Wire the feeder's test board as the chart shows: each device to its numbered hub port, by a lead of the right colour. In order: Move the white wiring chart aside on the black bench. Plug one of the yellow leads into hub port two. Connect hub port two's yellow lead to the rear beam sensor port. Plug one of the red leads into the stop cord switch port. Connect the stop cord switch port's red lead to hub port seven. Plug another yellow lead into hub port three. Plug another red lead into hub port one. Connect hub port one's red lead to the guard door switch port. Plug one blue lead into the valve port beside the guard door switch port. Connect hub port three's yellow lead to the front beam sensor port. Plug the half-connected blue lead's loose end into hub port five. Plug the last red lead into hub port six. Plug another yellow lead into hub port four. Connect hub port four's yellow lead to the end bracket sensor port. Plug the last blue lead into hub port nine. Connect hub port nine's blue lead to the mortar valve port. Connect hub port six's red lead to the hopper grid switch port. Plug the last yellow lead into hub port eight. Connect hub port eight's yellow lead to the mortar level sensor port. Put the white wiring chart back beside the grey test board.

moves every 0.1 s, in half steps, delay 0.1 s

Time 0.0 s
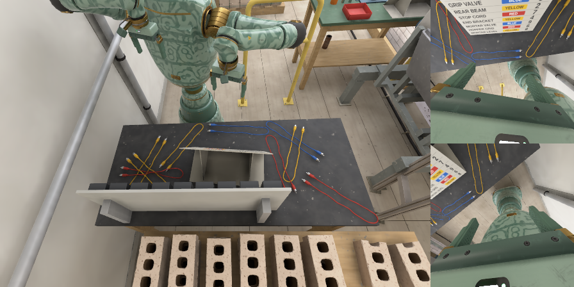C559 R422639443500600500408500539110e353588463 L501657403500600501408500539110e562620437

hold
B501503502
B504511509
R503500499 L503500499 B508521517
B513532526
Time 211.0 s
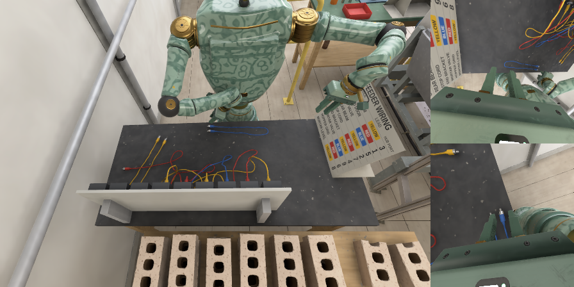C559 R476727423448585506512500599026e440662393 L589668382466594502406466505026e652628437

R493544495499496502500
R493550495498496499500
R495546496
R498538499500498500500
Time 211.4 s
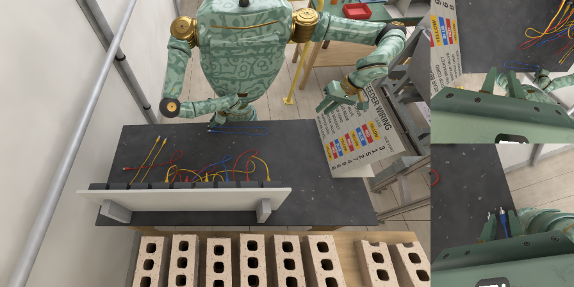C559 R475735422447585505509500600026e439668397 L589668382466594502406466505026e652628437

R500526500
R500518500
R500508500
R499506502498500499474
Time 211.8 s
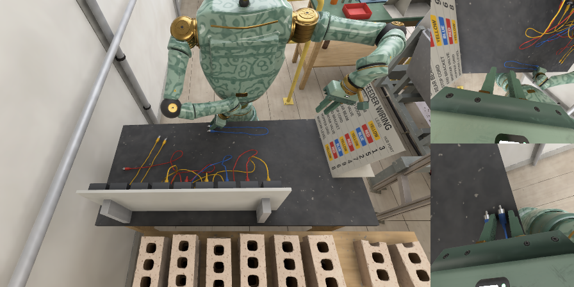C559 R475741422446584504508500600026e438672400 L589668382466594502406466505026e652628437

hold
hold
hold
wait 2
R498494499
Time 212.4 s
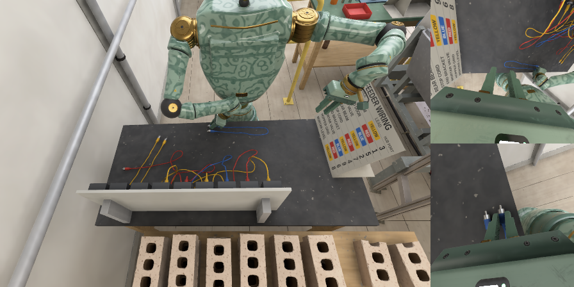C559 R475741422446584504508500600013e439672400 L589668382466594502406466505026e652628437

R498480499e493492497
R498458499501506498500e491474485
R496440494501514498500
R491430485499534497500
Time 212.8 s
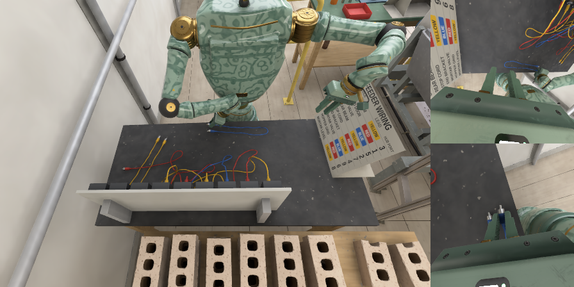C559 R475737422447585505510501600013e437670399 L589668382466594502406466505026e652628437

R484428476500554496500
R476430470499570493500
R472430464497582492500
R473430462495586491500e407440529
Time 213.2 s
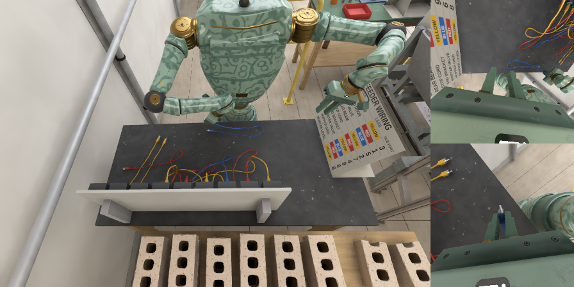C559 R472723417455587521543501590013e427656395 L589668382466594502406466505026e652628437

R475430461494588493500e411444540
R473432462493586495500
R472434459493586497500
R472440459493588497500
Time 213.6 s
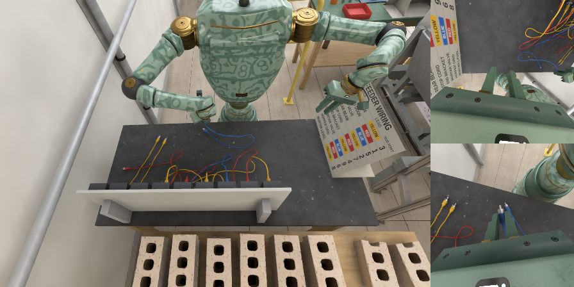C559 R466707408483590539592500540013e408644403 L589668382466594502406466505026e652628437

R472448455494588498500
R468464449496586498500
R466478442500586500500
R464486438500586500500
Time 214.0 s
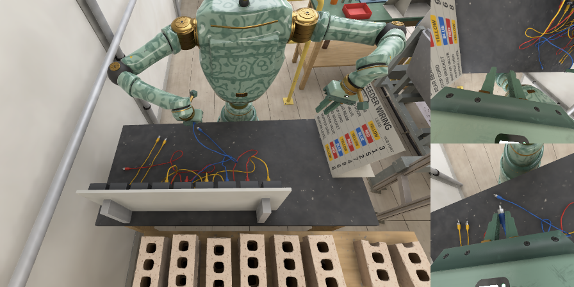C559 R459697398509592538597500477013e395635415 L589668382466594502406466505026e652628437

R464490438500588500500
R464490438500586500500
R464490438500586500500
R464490438498586499500
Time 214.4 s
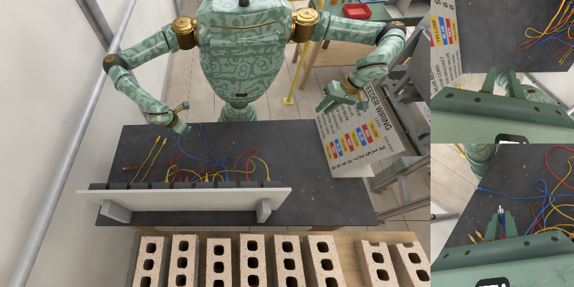C559 R452695385530592526564501424013e389633424 L589668382466594502406466505026e652628437

R464490438498586499500
R464490438499586497500
R464492438501586498500
R459498439501586498500
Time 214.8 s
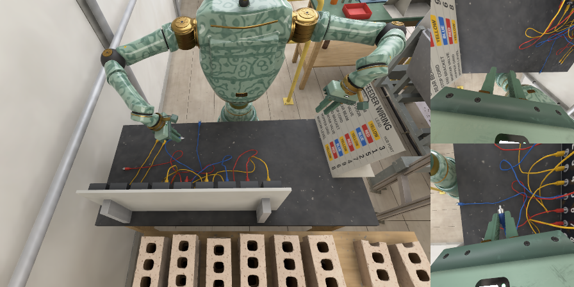C559 R444694372539592503507501400013e386632431 L589668382466594502406466505026e652628437

R455508439499588497500
R444526443498588495500
R436542446496586494500e492500518
R427554447494586493500
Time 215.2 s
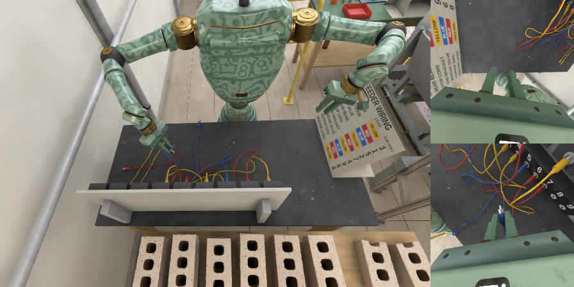C559 R436696361537591482453501412013e384633435 L589668382466594502406466505026e652628437

R425558446492586494500
R425562448491586496500
R428564449490584498500
R439560445490572498500
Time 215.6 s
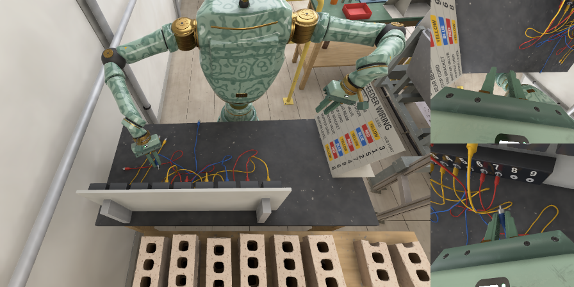C559 R418710348518588456407501464013e384635436 L589668382466594502406466505026e652629437

R452556444492558499500
R471550442496536500500
R487544444497516501500
R498532455499506502500
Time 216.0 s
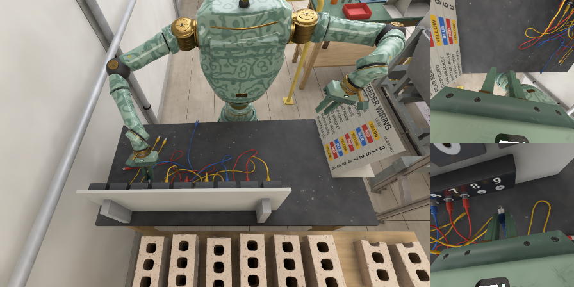C559 R410721336502586449400501499013e388640427 L589668382466594502406466505026e652629437

R502522470
R502508486
R502502496
hold
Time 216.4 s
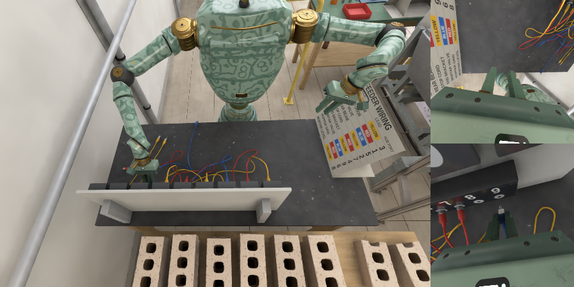C559 R409725330500586449400501501013e392644421 L589668382466594502406466505026e652629437

hold
hold
hold
hold
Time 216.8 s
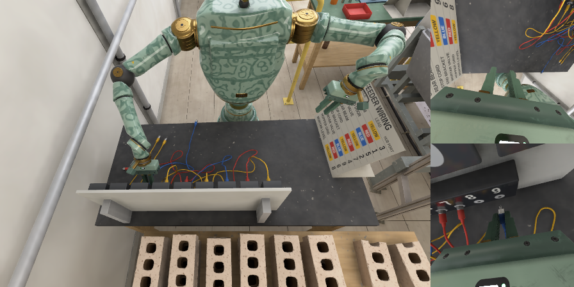C559 R409725330500586449400500501013e392644420 L589668382466594502406466505026e652629437

hold
hold
hold
R496502494500498500500
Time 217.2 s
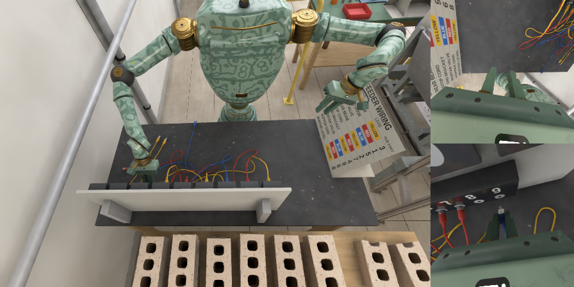C559 R410725330500586449400500501013e392644420 L589668382466594502406466505026e652629437

R495506487
R495506481
R497502481
R500498480
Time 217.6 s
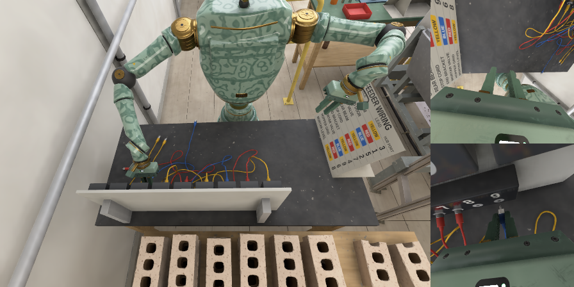C559 R409726327501586449400500500013e394645418 L589668382466594502406466505026e652629437

R501498478
R501498477
R501500472
R500500476
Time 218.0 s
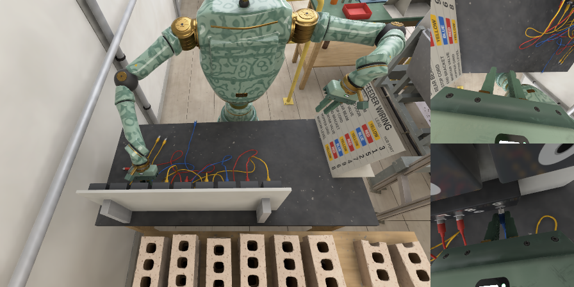C559 R409726324500586449400500500013e396646415 L589667383466594502406466505026e652629437

hold
hold
R499500493
R500500500497500501513
hold
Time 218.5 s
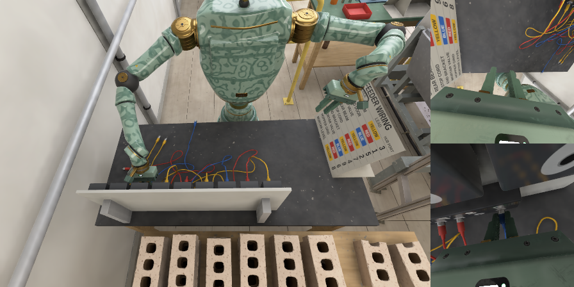C559 R409726323500587450400500500013e397646414 L589667383466594502406466505026e652629437

hold
hold
R498498504498500499500
R499492508
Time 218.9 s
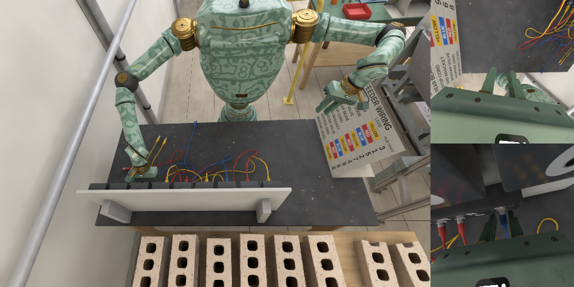C559 R409726322500586449400500500026e397646414 L589668382466594502406466505026e652629437

R501484518
R500472535
R500462555e464468548
R503456573502496501500
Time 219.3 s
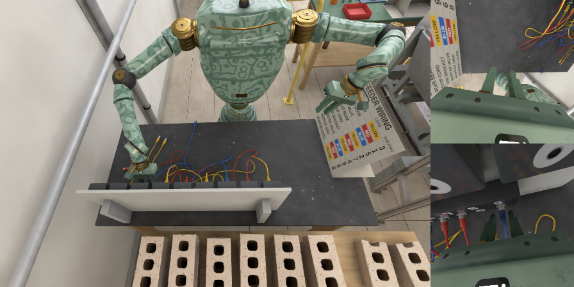C559 R409723326500586449400500500026e394644418 L589668382466594502406466505026e652629437

R506458587503490499506
R517464592506474501500
R528470591510454502500
R542476588515434505500
